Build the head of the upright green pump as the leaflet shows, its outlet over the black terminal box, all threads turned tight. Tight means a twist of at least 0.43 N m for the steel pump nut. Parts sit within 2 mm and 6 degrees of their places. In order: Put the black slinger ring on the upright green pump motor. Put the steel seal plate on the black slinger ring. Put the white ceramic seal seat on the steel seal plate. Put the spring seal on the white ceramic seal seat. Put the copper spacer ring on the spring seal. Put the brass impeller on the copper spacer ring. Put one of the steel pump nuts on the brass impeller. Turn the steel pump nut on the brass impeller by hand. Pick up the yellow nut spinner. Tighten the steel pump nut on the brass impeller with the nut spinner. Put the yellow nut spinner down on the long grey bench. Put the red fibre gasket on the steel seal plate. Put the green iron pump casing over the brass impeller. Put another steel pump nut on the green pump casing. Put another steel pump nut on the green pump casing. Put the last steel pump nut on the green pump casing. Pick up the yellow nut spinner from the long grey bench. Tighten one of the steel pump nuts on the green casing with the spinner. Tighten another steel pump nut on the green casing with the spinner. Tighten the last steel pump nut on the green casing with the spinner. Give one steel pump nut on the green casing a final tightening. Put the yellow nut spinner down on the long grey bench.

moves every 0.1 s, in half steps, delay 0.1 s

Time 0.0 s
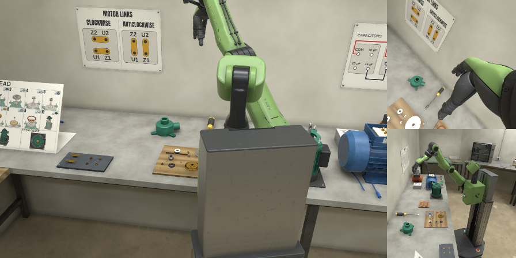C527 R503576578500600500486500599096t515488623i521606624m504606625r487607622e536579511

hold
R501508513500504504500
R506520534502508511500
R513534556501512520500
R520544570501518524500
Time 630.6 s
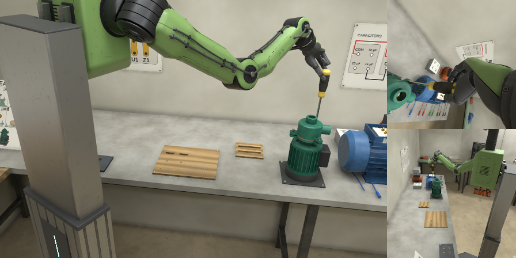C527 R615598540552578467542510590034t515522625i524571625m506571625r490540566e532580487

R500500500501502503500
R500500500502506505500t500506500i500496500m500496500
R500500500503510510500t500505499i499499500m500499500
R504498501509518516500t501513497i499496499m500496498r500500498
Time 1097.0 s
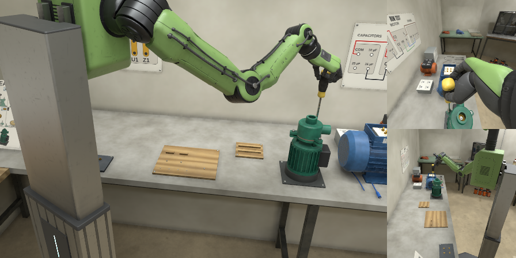C527 R616598537519585549593500463023t513526624i523565625m506564624r490543556e532586475

R499502504502500501500t503512497i499493498m500495499
Rt501504499i500498499m500498499
Rt500499500i500501500m500501500
Rt500498500i500502500m500502500
Rt500497500i500503500m500504500
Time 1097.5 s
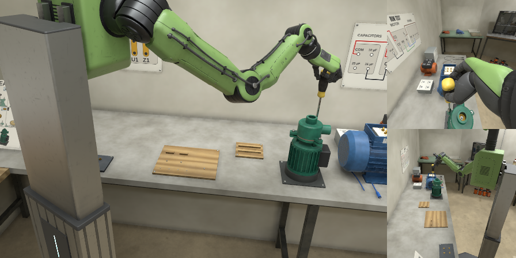C527 R616598537519585549593500463025t513525624i524566625m506565624r490543556e532586475

Rt500496500i500504500m500505500
Rt501494500i500507500m500507501r500498504
Rt501496500m500506501r500497506
Rt501498500r500498507
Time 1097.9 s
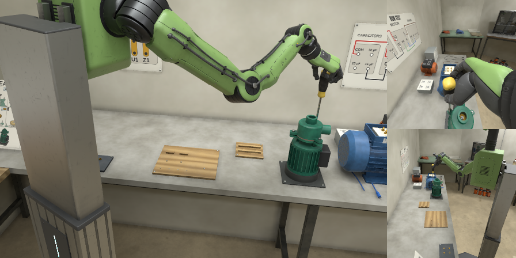C527 R616599538519585549593500463035t513521624i524571625m506571625r490542557e532586475

Rt501499500r500500506
Rt501500500
hold
hold
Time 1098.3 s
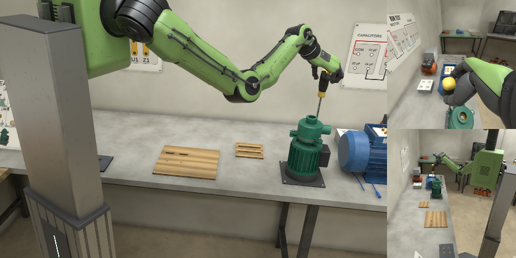C527 R616599538519585549593500463041t514519624i524574625m506574625r490541565e532586475

R500498500495498502500
R502498501490494505500
R504496506477484509500
R505496508468474511500
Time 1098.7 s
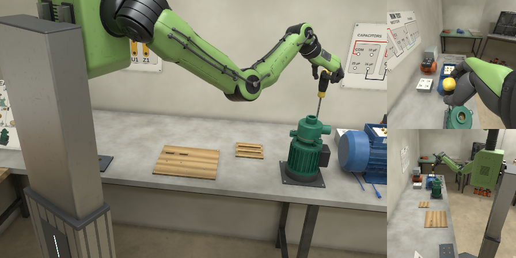C527 R616598537517587547594501465040t515519624i524574625m506574625r490541565e533585477

R506494511457460511500
R504494512451446511500
R502494511450436507500
R501496509454432502500r500499501
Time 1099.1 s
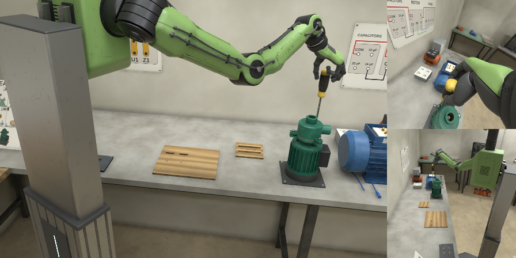C527 R616598539500598522600502492040t515519624i524574625m506574625r490541565e536574486

R499498508456430496500
R497500507459430491500
R495502507459430484500
R493500508461430479500
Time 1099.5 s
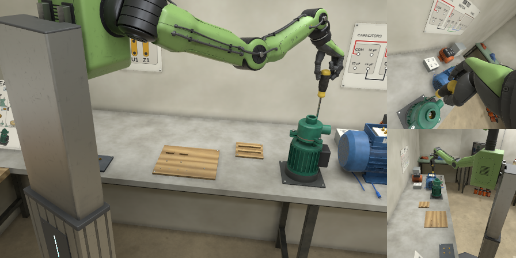C527 R616598539499599489592505539040t515519624i524574625m506574625r490540566e538566491

R491502507463432473500
R490504505465436469500
R489504502469446469500
R491502501478460472500
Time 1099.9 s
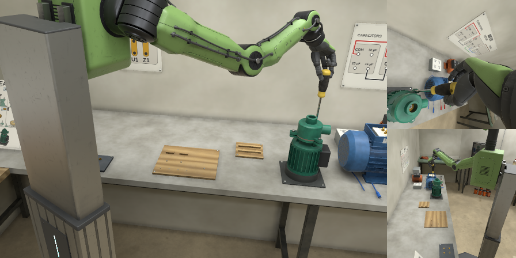C527 R616598540532589468560507579040t515519624i524574625m506574625r490540566e534575490

R496502500489478483500
R500502500496492494500
hold
hold
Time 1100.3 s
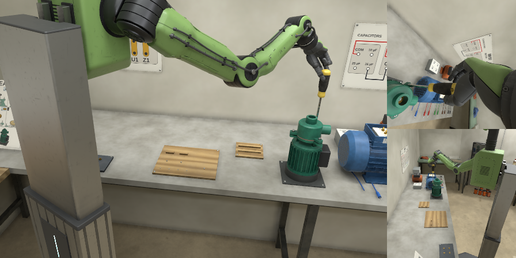C527 R615598540546583467549507587040t515519624i524574625m506574625r490540566e532579488

Rt500504500i500497500m500496500
Ri500496500m500495500
Rt500504500i500496500
Rt500504500i500496500m500495500
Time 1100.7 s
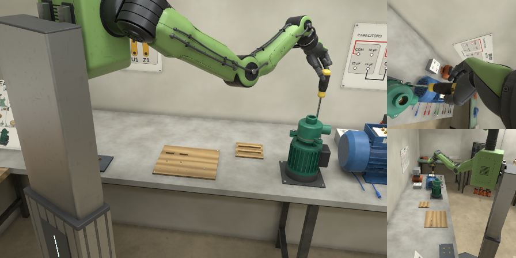C527 R615598540546583467549507587034t515522624i524571625m506570625r490540566e532578488

Ri500496500m500495500
Rt500499500i500496500m500495500
Rt500504499i500499500m500499499
Rt501513497i499497499m500497498r500500497
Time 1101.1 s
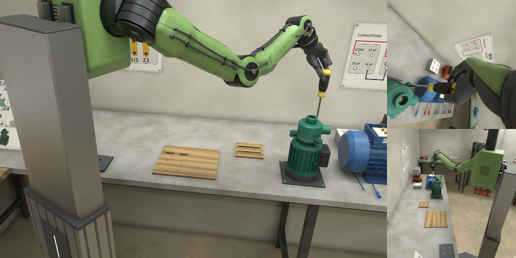C527 R615598540546583467549507587030t515522624i524568625m506567626r490540566e532578488

Rt502521495i499494498m500494497
Ri499492498m500492497r500500497
Rt501518495i499490497m500490496r500500497
hold
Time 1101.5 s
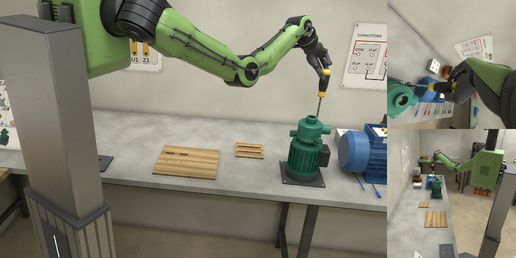C527 R615598540546583467549507587027t515526624i524569625m506567625r490540563e532578488

Rm500490497r500500497
Rr500501497
hold
R498498499502502501500r500501497
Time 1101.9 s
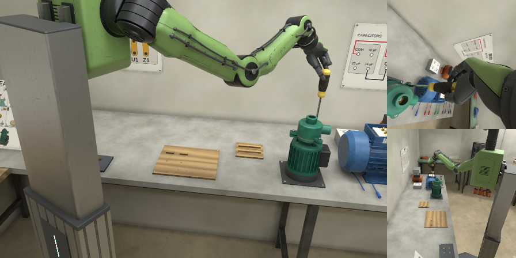C527 R615598540546583467549507587027t515526624i524568625m506567625r490540559e532578488

R501498498503508508500
R504498500508518514500
R507498498515532523500r500501499
R507498498521544529500
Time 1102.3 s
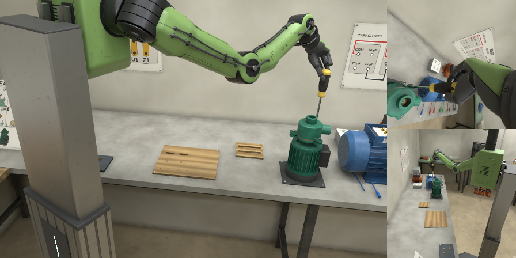C527 R616598540537587467556507582027t515526624i524568625m506567625r490541557e533576489

R507498498525550529500
R507498498527552525500
R506498496527554523500
R506498496529554520500
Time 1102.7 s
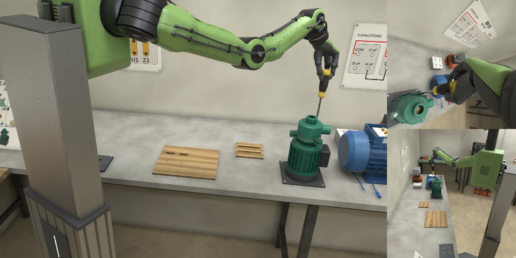C527 R616598539508597476581508559026t515526624i524567625m506566625r490542556e537566492

R504500495527550514500
R503500497522544510500
R501500498513526505500
hold
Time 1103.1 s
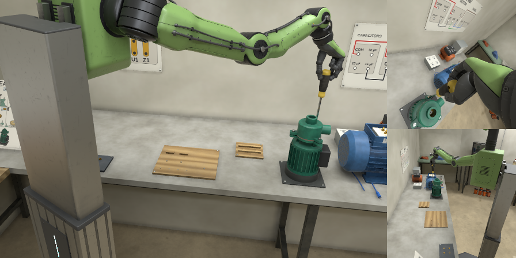C527 R616598539493600494595509529026t515526624i524567625m506566624r490542556e539563492

hold
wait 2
Rt502519495i498492498m500492498r500501499
R500502504
hold
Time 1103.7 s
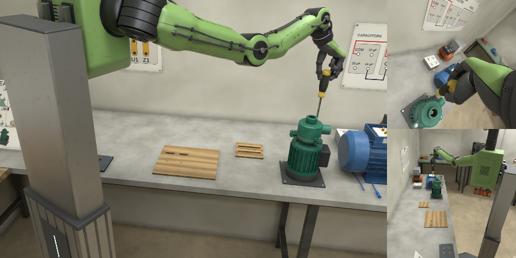C527 R616598539493600494595508529026t515526624i524567625m506566624r490543556e538563492

hold
hold
R501502503506510502500
R501502503513524505500
R501502498522540504500
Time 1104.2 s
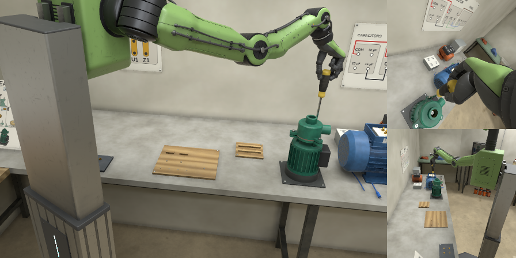C527 R616598539493600496596508527026t515526624i524568625m506566624r490543555e538563492

R500502496529554503500
R500502496536560501500
R498502495539560498500
R495504496541556492500
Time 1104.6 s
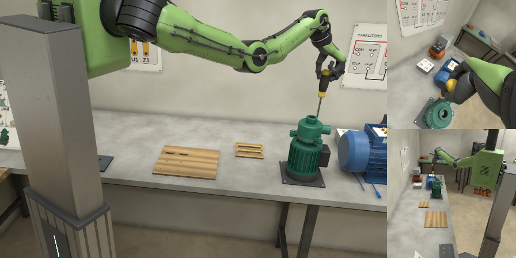C527 R616598539493598517600508494026t515526624i524568625m506566625r490543555e538569488

R493506495543552489500
R494506498544542485500
R494506500538530485500
R497504503525516490500
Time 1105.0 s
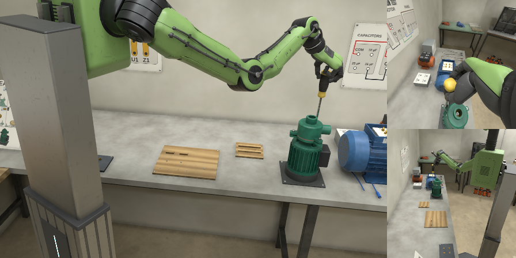C527 R616598538512589545592507462026t514526624i524568625m506567625r490543555e534581480

hold
R500502504
Rt505518495i499490498
Rt504514497i499493499m500493498
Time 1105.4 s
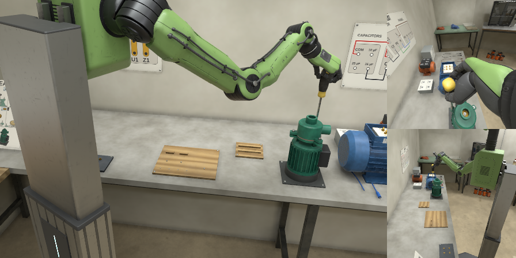C527 R616598538519583553589507456026t514526624i524568625m506567625r490543555e533585477

Rt501505499i500498499m500498499
Rt499499500i500501500m500501500
Rt499498500i500502500m500502500
Rt500497500i499503500m500504500
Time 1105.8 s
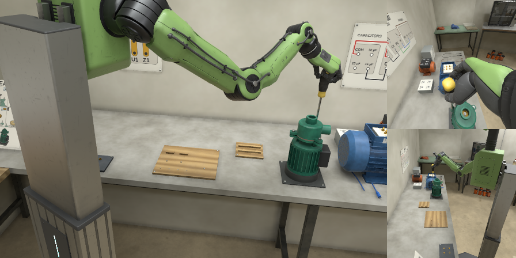C527 R616598538519583553589507456029t514525624i524569625m506567625r490543555e533585477

Rt500496500i499504500m500505500
Rt501495500i500504500m500506500r500498504
Rr500499505
Rr500499505
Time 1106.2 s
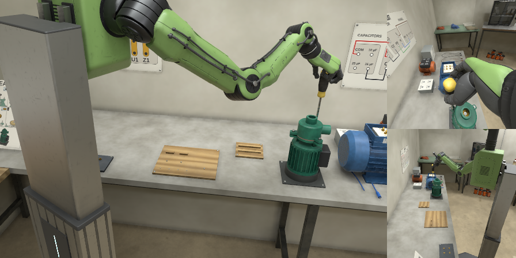C527 R616598538519583553589508456039t514520624i524574625m506573625r490542557e533585477

Rt501499500r500499506
hold
Rr500499504
hold
